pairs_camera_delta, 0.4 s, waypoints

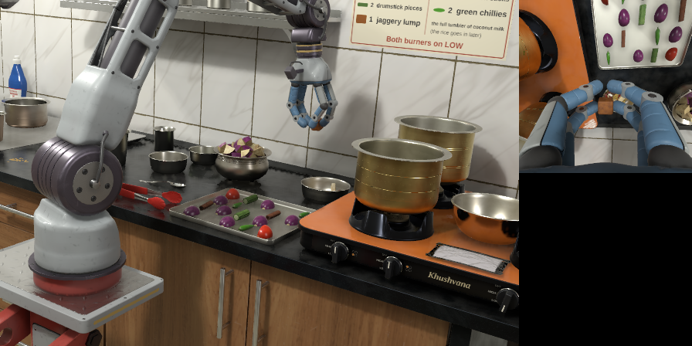R 123 -120 1496, 6 97 25, -81 -10 58, 5, tips 18 -11 144, 18 10 143, -18 17 146, -18 -18 146. Camera 509, 6 -96 -27

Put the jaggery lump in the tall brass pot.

position x=+140 y=-58 z=-6 rotation rx=+9.0 ry=+0.7 rz=-13.8 grip=-1 thumb thumb_x=+0 thumb_y=+0 thumb_z=+0 index index_x=+0 index_y=+0 index_z=+0 middle middle_x=+0 middle_y=-9 middle_z=-3 ring ring_x=+0 ring_y=+9 ring_z=-3
